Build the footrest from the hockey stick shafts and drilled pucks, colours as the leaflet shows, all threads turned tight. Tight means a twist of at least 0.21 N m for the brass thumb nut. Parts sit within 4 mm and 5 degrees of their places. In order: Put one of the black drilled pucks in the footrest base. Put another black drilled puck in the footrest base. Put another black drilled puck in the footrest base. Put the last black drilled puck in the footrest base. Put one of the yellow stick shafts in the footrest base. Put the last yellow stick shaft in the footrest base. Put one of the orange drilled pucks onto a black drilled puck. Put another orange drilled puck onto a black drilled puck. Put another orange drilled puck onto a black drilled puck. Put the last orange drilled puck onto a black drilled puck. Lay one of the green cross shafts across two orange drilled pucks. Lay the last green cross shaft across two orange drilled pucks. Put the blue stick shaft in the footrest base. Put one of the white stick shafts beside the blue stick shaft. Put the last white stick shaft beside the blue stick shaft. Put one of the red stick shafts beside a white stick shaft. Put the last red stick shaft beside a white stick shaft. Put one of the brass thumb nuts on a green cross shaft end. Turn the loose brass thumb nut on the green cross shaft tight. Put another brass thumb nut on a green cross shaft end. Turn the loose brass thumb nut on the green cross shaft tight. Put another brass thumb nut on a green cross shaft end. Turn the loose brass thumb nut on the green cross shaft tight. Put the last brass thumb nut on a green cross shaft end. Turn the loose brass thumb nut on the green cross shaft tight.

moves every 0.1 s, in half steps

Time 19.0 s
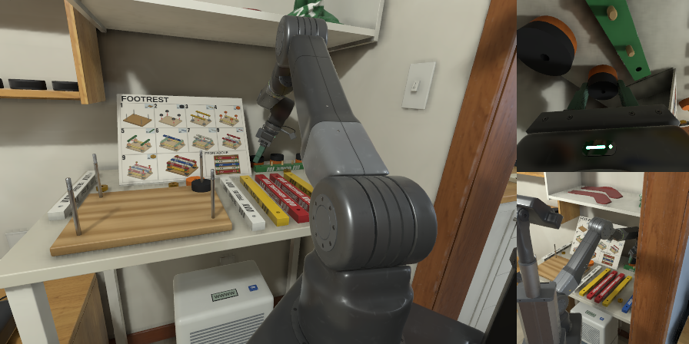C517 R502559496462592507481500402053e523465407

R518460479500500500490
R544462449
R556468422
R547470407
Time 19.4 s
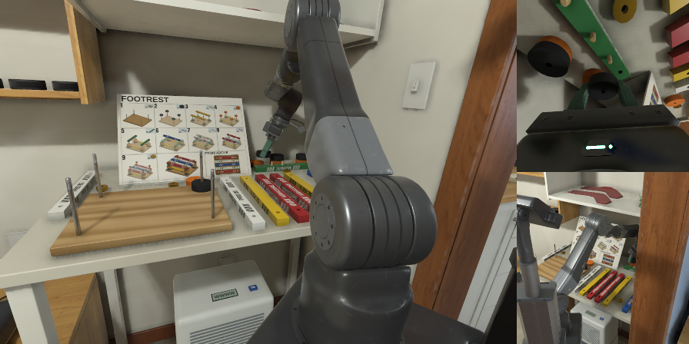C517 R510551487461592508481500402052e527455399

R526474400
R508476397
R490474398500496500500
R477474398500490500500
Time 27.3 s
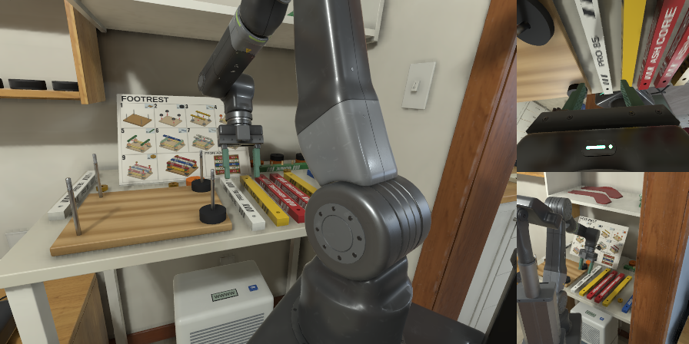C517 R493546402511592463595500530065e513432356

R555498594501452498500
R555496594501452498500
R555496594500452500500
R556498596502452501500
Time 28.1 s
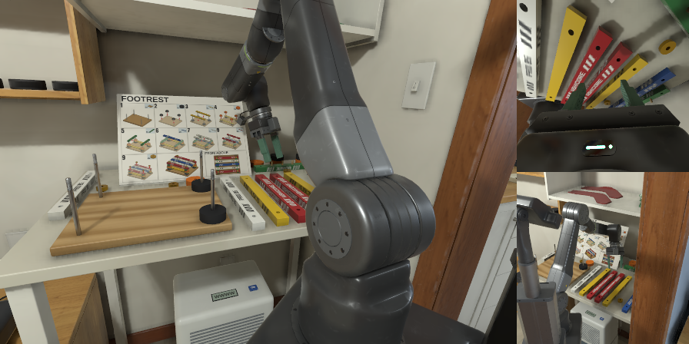C517 R517544445533592479552501585065e513442378

R554498597502452501500
R554498597502452501500
R552496597503452499500
R550496596503452499500
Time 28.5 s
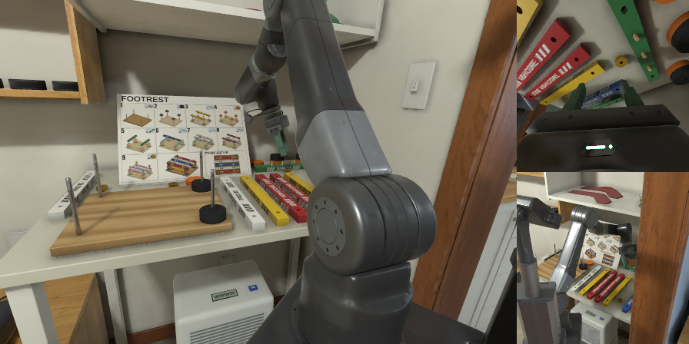C517 R528543467538592492519501598065e515448388

R552496597503452499500
R552496597503452499500
R549496598502452501500
R549496598502452501500
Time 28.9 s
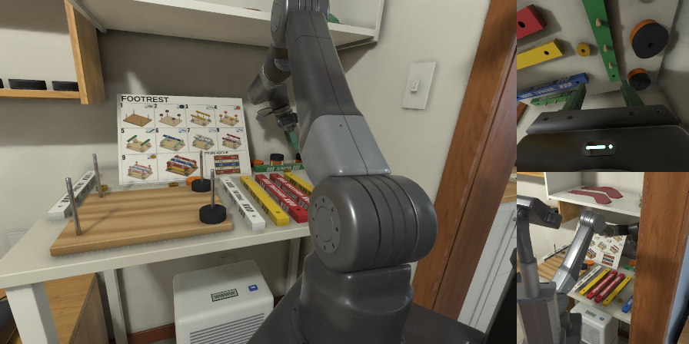C517 R539543489538592506483501599065e519455398

R549496598503452499500
R547496597503452499500
R543496591502454501500
R535496570502464501500
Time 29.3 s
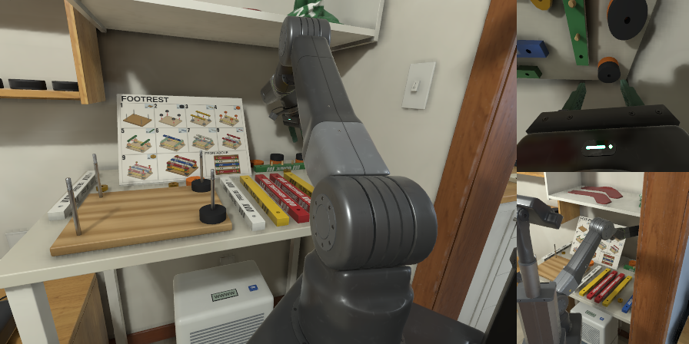C517 R549542509534592518451501587065e525465408

R524496545503476499500
R510498522503486499500
R503500508
hold
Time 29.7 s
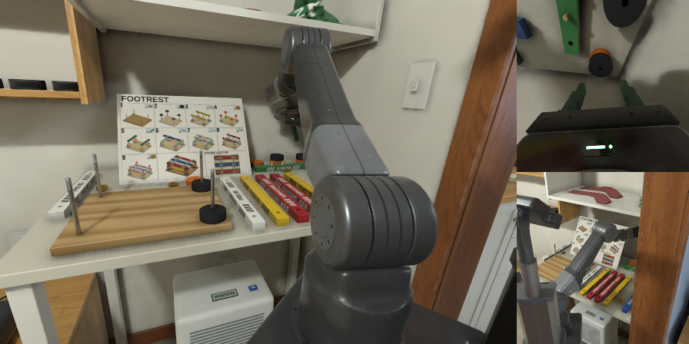C517 R551542514533592522444500583065e526469411

hold
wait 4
R500496496
hold
R502496496
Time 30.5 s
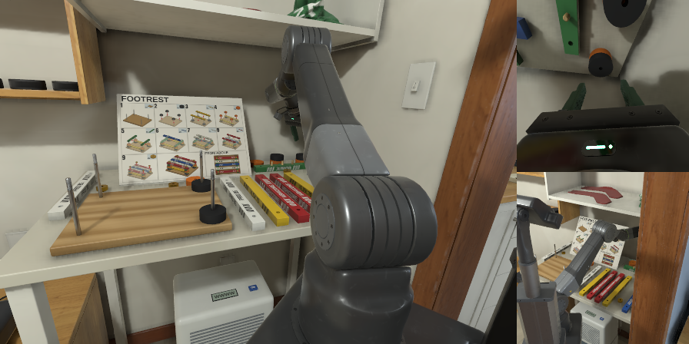C517 R551542514533592522444500583065e526469411

hold
hold
R505526498500500500509
R510552498
R508566497
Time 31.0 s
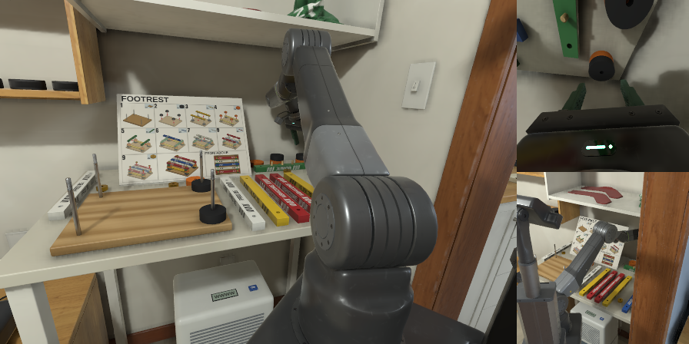C517 R552548514533592522444500583065e527471412

R503562497
R502548496
R501528498
R501512498
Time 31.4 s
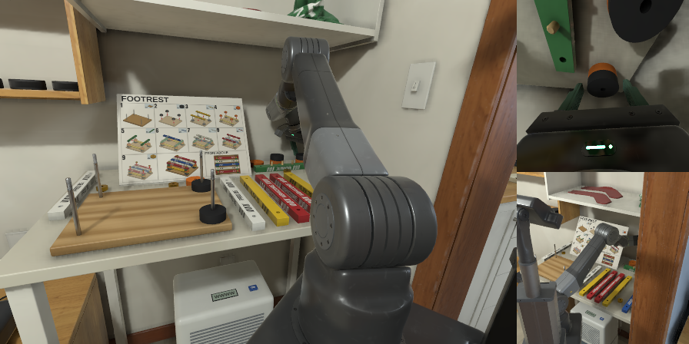C517 R553559514533592522444500583074e527474414

hold
hold
hold
R500496496500500500460
R500498496500500500460
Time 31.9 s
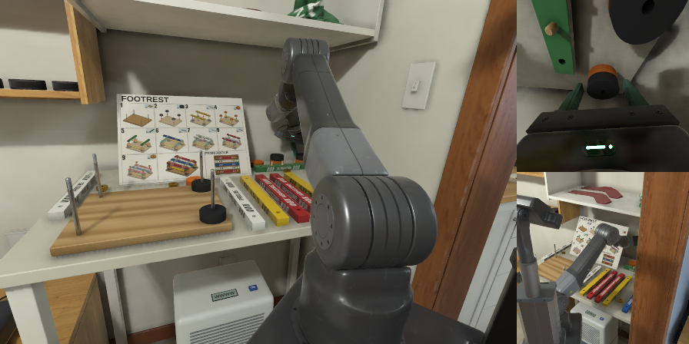C517 R553559514533592522444500583074e527474414

R501498498500500500460
R501498498
hold
hold
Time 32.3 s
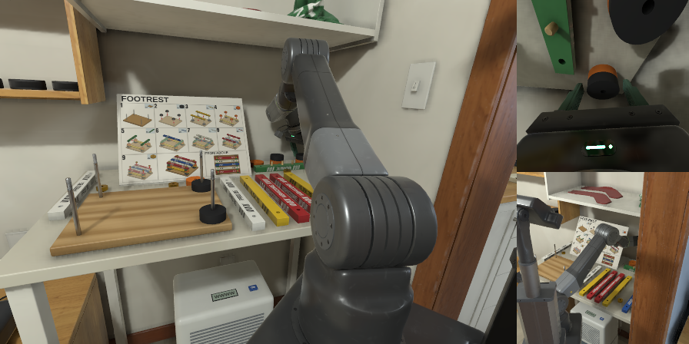C517 R553559514533592522444500583066e527474414

hold
R501498498500500500460
R501498498502500501490
R501498498502500501490
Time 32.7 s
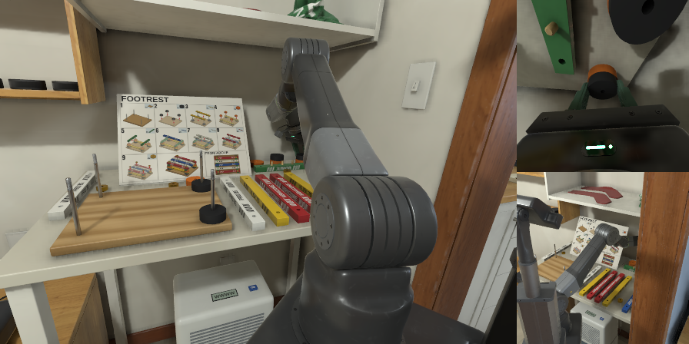C517 R553559514532592522444500583049e527474414

R499488497500500500490
R498472495500500500490
R482462477500502500500
R455464448500506500500
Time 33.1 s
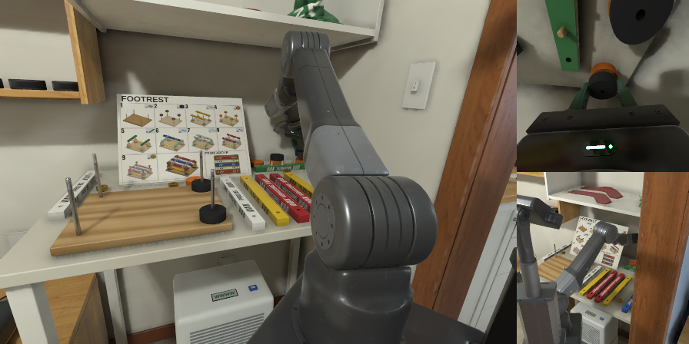C517 R550554511532592521445500584049e526471412

R435470428500508500500
R430472421500508500500
R429474423500508500500
R428474425500508500500
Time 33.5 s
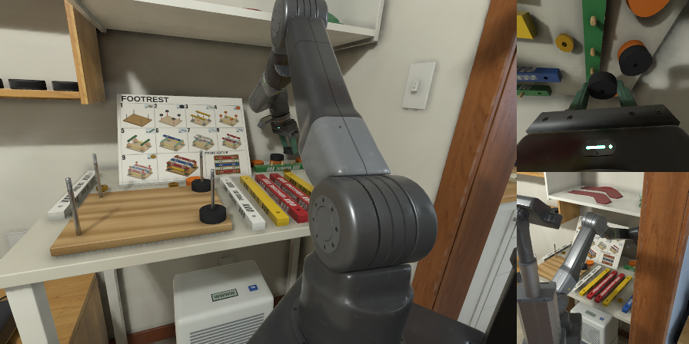C517 R534548494534592520450499587049e519458400

R428474425497508501500
R426474424497508501500
R425474426500508500500
R424474428500510500500
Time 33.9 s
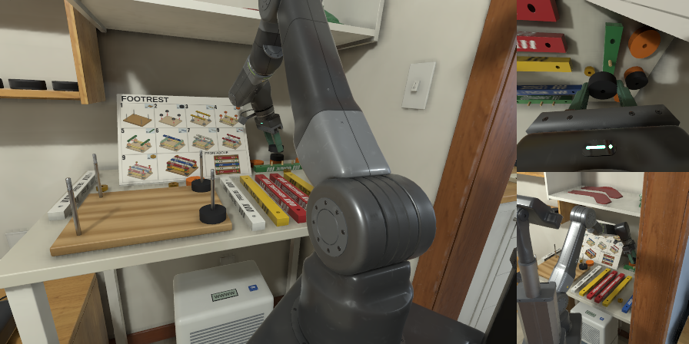C517 R518543478535592518456500590049e513449388

R424476428499510502500
R423478427499508502500
R422478429500508500500
R421480431498508499500
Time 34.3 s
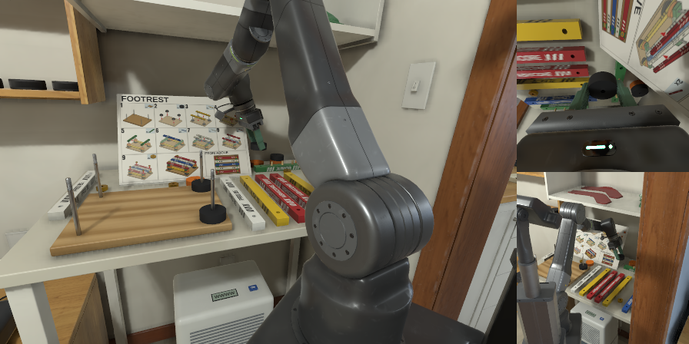C517 R501539462536592516462499592049e507443377

R420480433498508499500
R418480432500508500500
R418480432499510502500
R418480434499510502500
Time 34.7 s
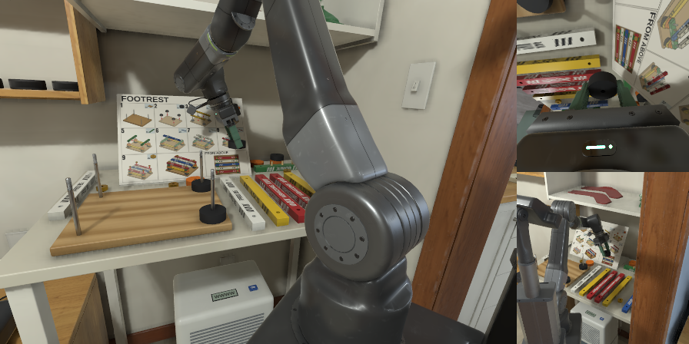C517 R483535447537592513468500595049e501440368

R417480435500508500500
R417482435500508500500
R416482437499508502500
R415482439499508502500
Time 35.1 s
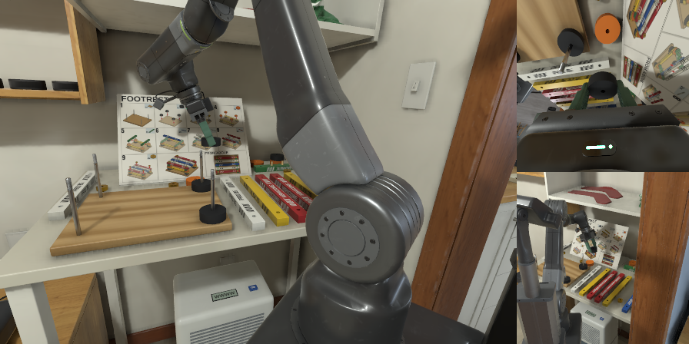C517 R465531434538592511474499596049e495440361

R413486438498508499500
R413490440498508499500
R413492440499510502500
R412494442499510502500
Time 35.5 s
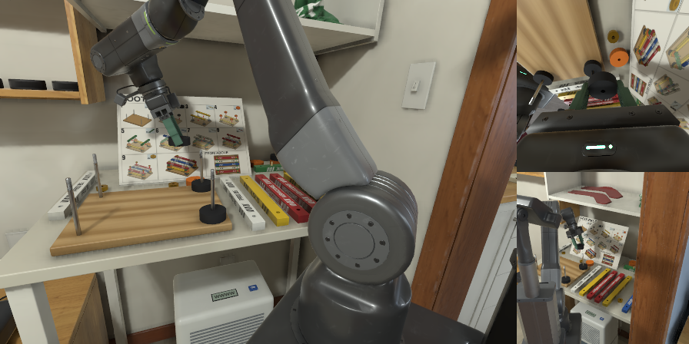C517 R445529420538592508480500598049e487442357

R411494444500508500500
R411494444500508500500
R411492444499508502500
R412494446499508502500
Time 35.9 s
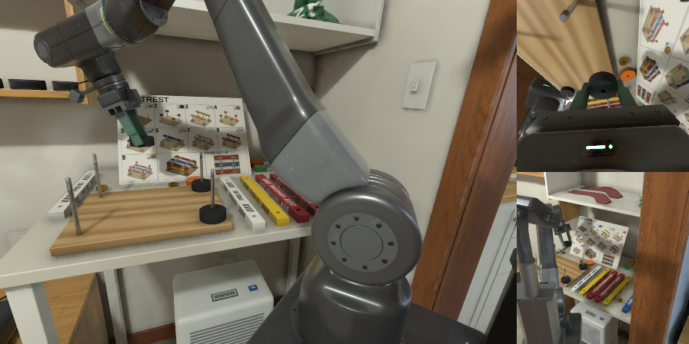C517 R425527408539592506486500599049e476447353

R411496448500508500500
R410498450500508500500
R422500458499506502500
R444502469499506502500
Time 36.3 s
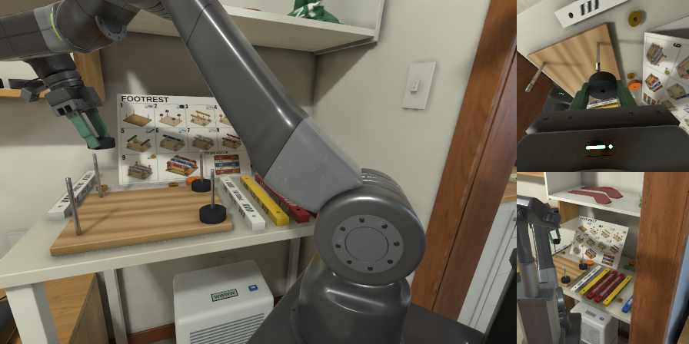C517 R407528397539592504492500600049e464456350

R469502482
R490500493
hold
hold
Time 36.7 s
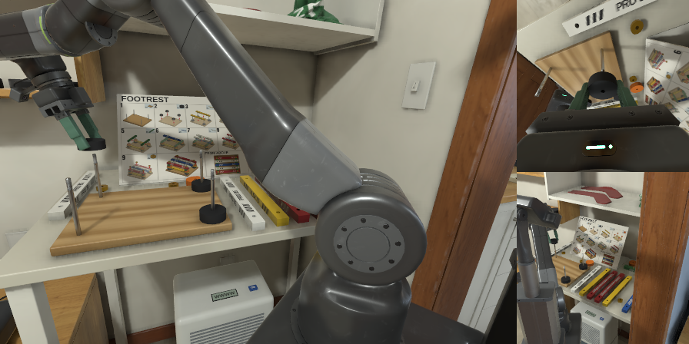C517 R404528396539592503493500600049e461459349

hold
hold
R504498502
hold
R504498502
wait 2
R503504499
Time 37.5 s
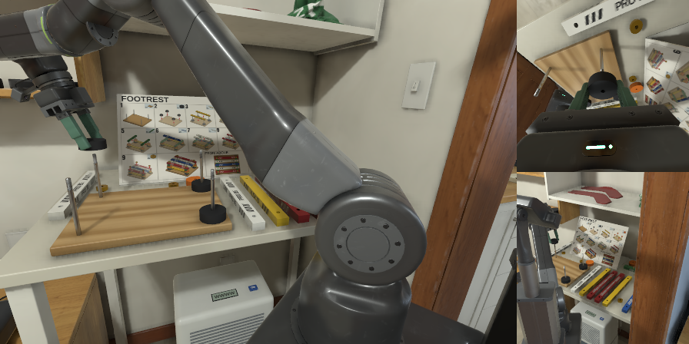C517 R404528396539592503493500600049e461459350

R503508499
R503510499
R503512499
R503516499
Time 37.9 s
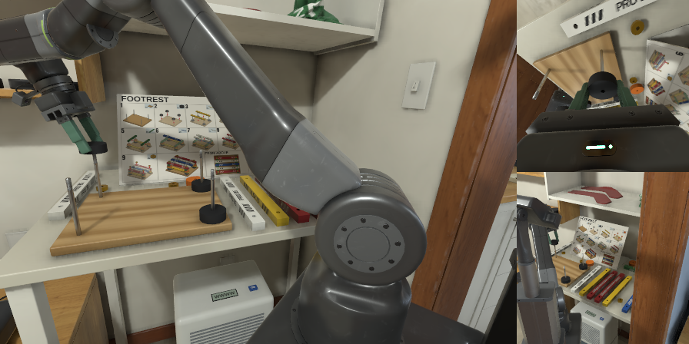C517 R404530396539592503493500600049e461459350

R502516501
R502508501
R503502499
hold
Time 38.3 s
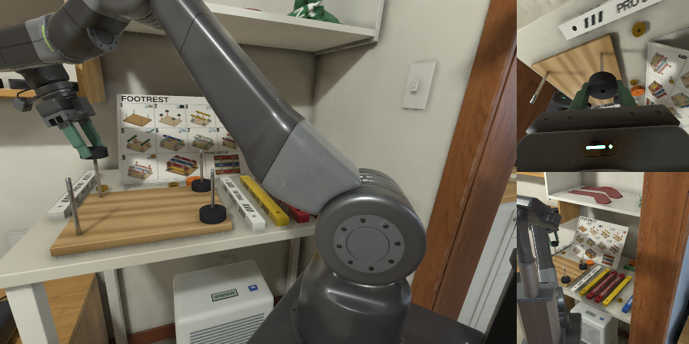C517 R404533396539592503493500600049e461460350

hold
R503520499
R502544501
R502566501
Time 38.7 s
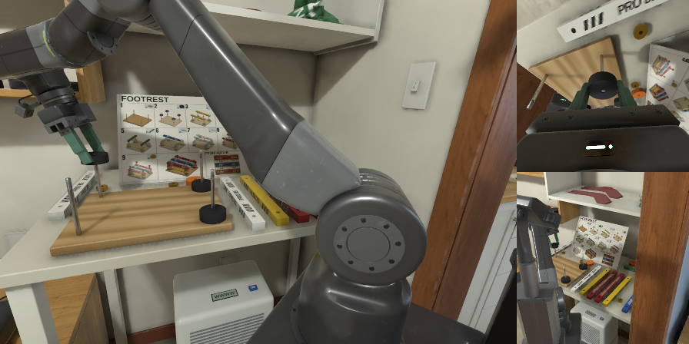C517 R404538396539592503493500600050e460461350

R503580499
R503582499
R503574499
R503552499
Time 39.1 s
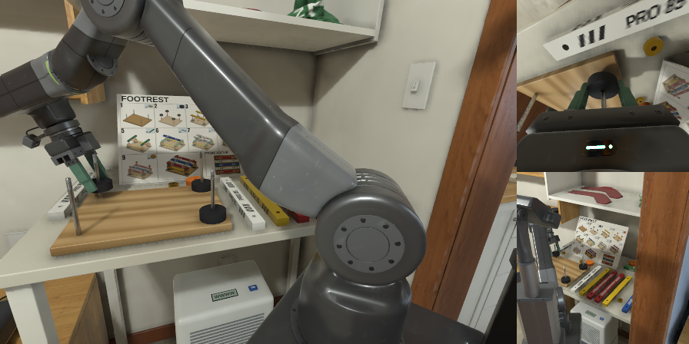C517 R404555396539592503493500600052e456466352

R503530499
R503512499
hold
hold
R502498501
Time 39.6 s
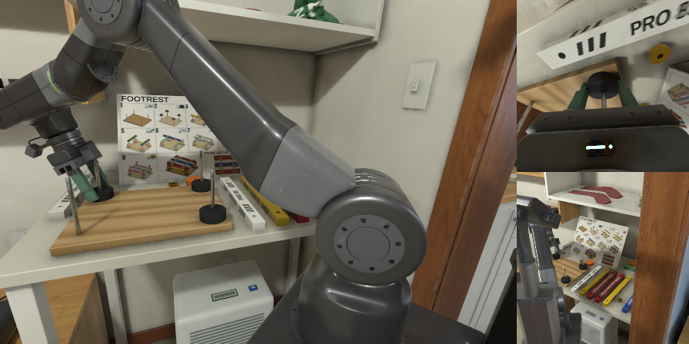C517 R404559396539592503493500600053e455467352

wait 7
R503498499500500500512
hold
hold
hold
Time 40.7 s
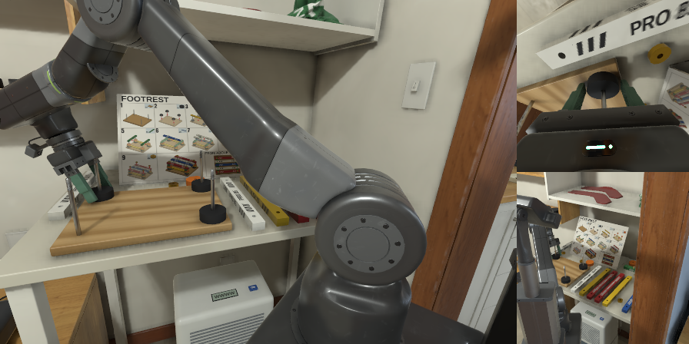C517 R404559396539592503493500600065e455467352

hold
hold
R502492501
R502464501
R506436502
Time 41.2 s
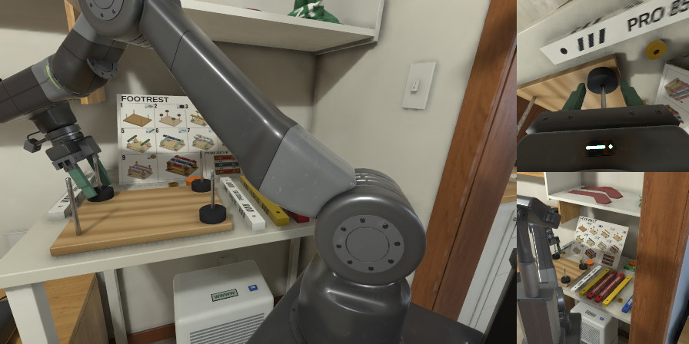C517 R404554396539592503493500600065e455466352

R518422508500494500500
R537426520500488500500
R562444538500482500500
R582462551500474500500
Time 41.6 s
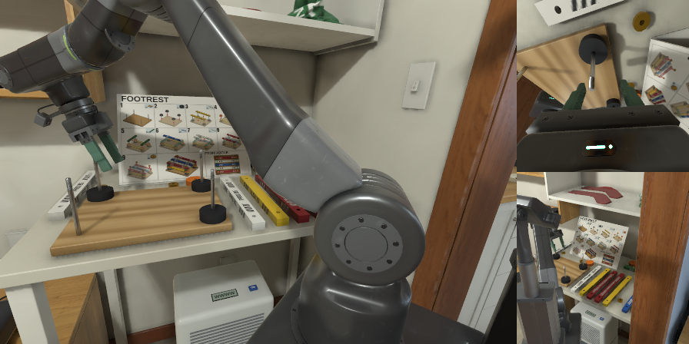C517 R414540403538592507482500598065e464457352

R592468555500472500500
R590468554500472500500
R589470556501470498500
R589470556501470498500
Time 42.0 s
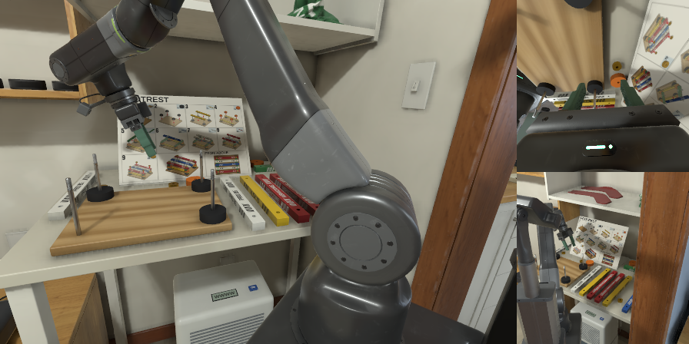C517 R434534415536592515460500592065e478446353

R590470554500472500500
R590470554500472500500
R590474554502470501500
R590482554502470501500
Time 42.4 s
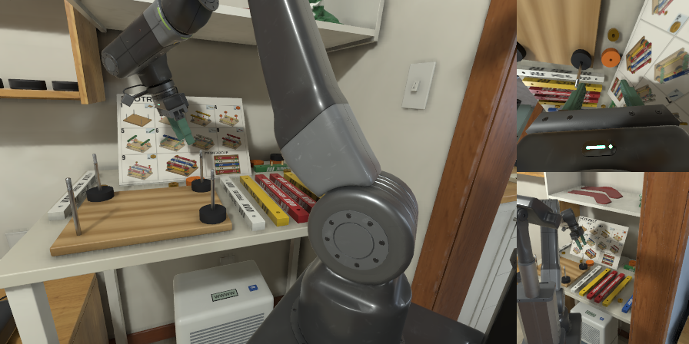C517 R453528428531592523441500580065e492439354

R592494555501472498500
R591508557501472498500
R590516554500470500500
R590518554502470501500
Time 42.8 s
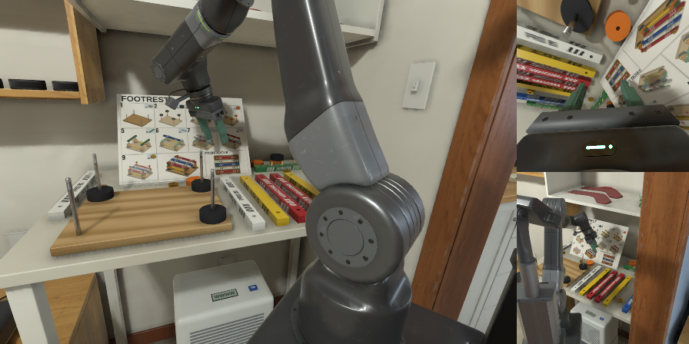C517 R473531441525592529424500565065e503435356

R590518554503472499500
R588518554501472498500
R587518555500472500500
R588518558502474501500
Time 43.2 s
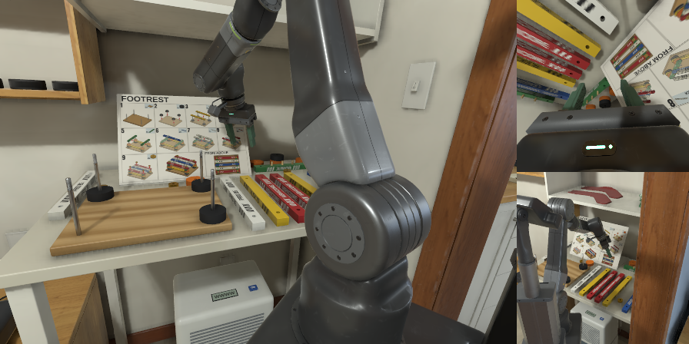C517 R492535454518592534412500547065e511434360

R586520559502484501500
R582520562
R580520567
R573518573
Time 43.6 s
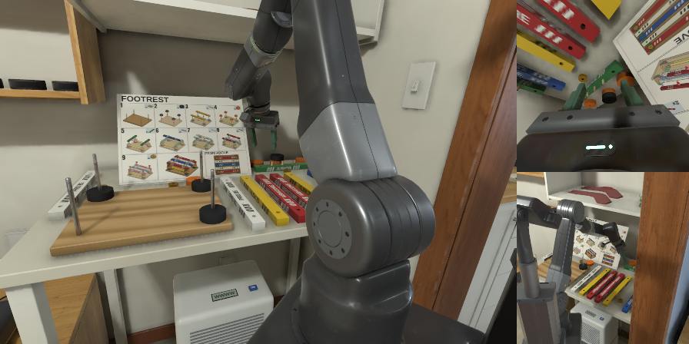C517 R510540469516592535410500543065e516437370

R563518582
R551516588
R535516594
R520512594
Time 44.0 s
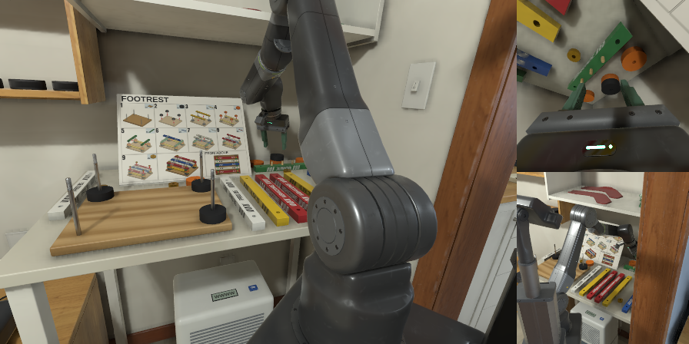C517 R520544490517592535410500543065e518446385

R507508573
R501504548
R499500523
R499498506
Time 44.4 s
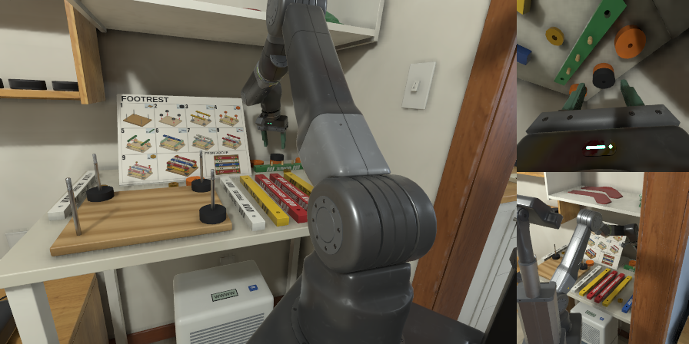C517 R520545499517592535410500543065e517453395

hold
hold
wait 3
R498496495
hold
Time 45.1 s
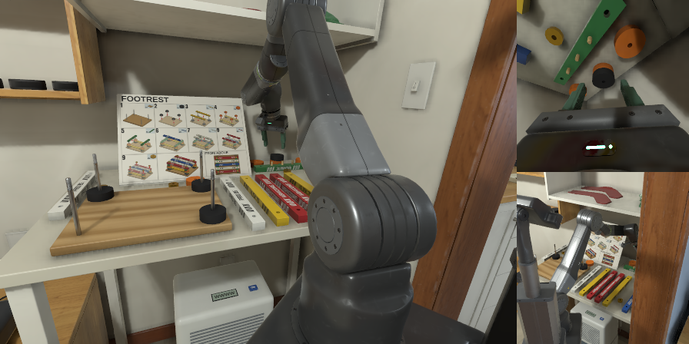C517 R520545499517592535410500543065e517453394

hold
hold
R507522509500500500509
R514544523
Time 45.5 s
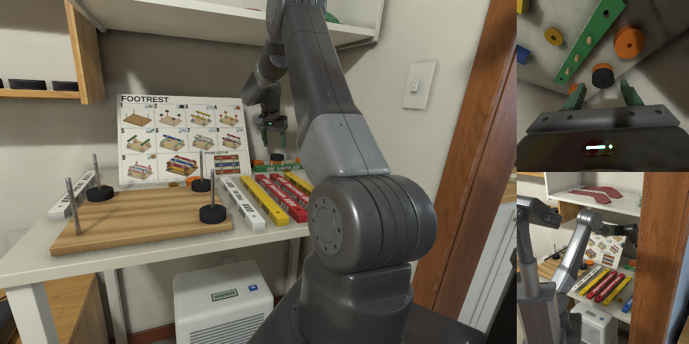C517 R520547500517592535410500543065e517454396

R517554531
R515550531
R512538523
R510522513
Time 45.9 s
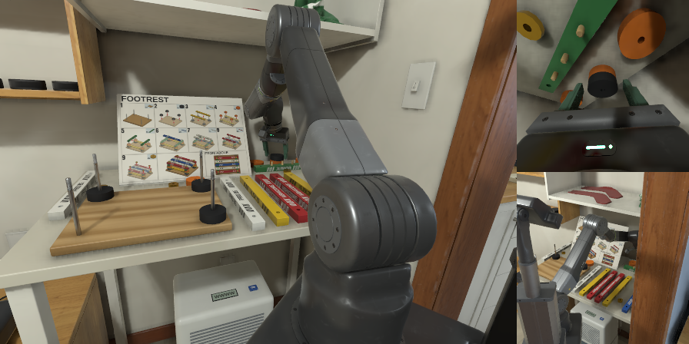C517 R523558507517592535410500543074e517463404

R505508504
hold
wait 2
R501498498500500500460
R501498498500500500460
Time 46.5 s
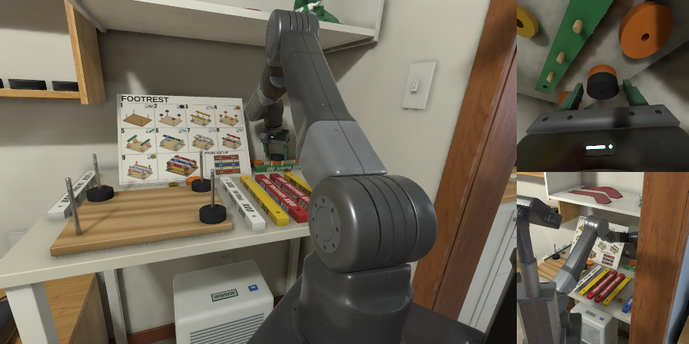C517 R524559508517592535410500543074e517464405

R501498498500500500460
hold
R500498496500500500460
R499498497502500501490
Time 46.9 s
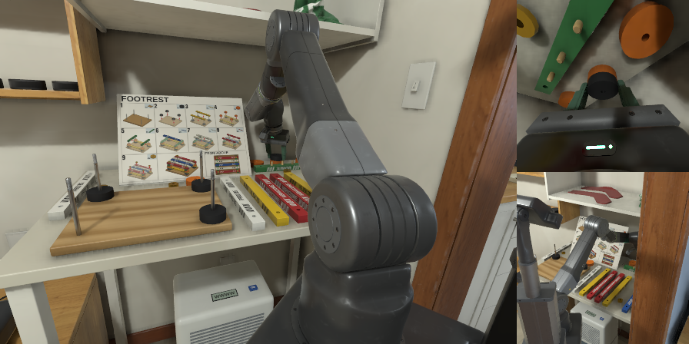C517 R524559508517592535410500543053e517464405

R500488496502502501490
R498472490500502500490
R490454474500506500490
R477440447500514500500
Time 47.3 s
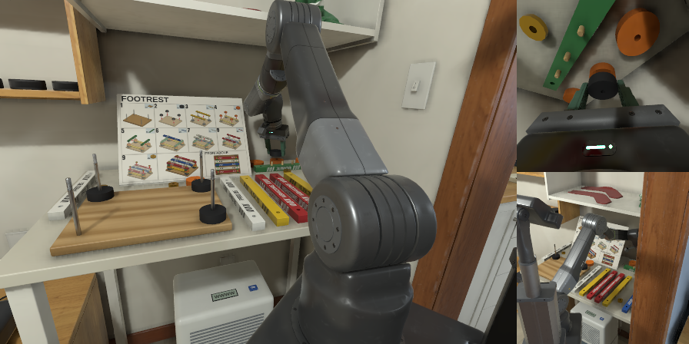C517 R522553504518592535412500547053e517460402

R468432427500518500500
R464432421500520500500
R463438419498522499500
R461450415498522499500
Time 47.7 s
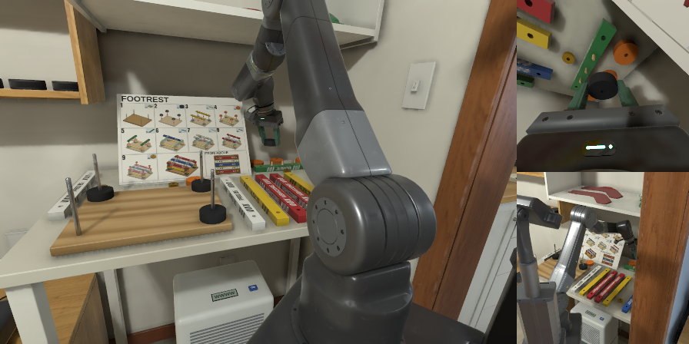C517 R514539487523592531420500560052e514448387

R456464411500520500500
R451476407500520500500
R450482404498522499500
R449486406498522499500
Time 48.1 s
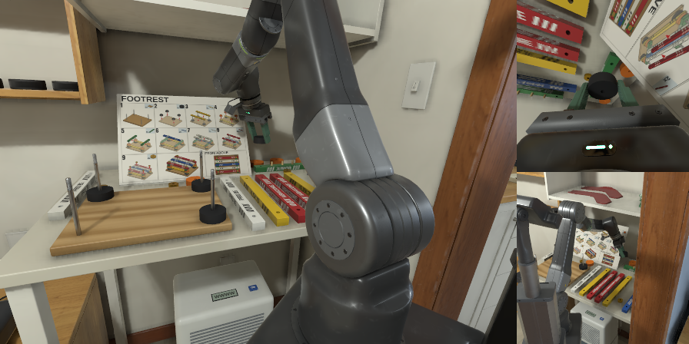C517 R504534467528592527431500572052e512440373

R447486405499520502500
R447486405499520502500
R445486406498522499500
R444488408498522499500
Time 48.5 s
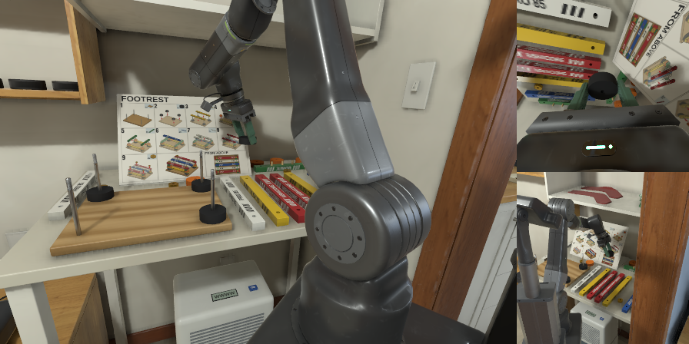C517 R492531447532592523443500582052e509435361

R442486407500520500500
R442486407499520502500
R441486409497522501500
R441488411498522499500
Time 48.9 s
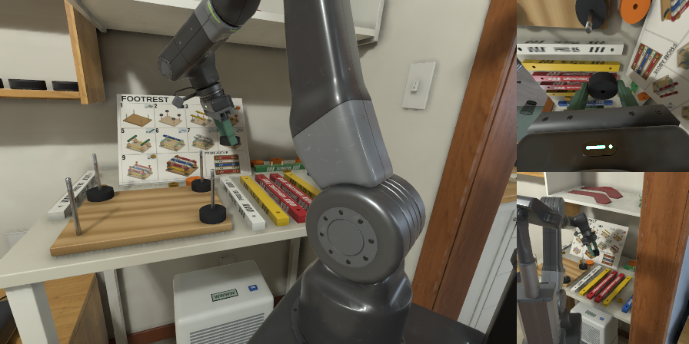C517 R480528427535592517457500590052e508432352

R438488412500520500500
R435490413499520502500
R435492413497522501500
R435496413497522501500
